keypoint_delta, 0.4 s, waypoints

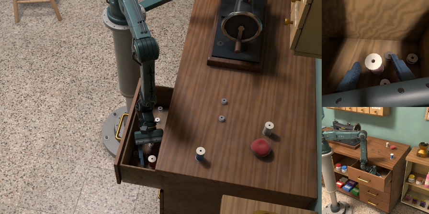R -35 1460 804, 12 63 -77, -99 0 -15, 66. Camera 2087, 0 81 59, 100 0 0

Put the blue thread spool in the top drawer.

R502356531440501473440500529
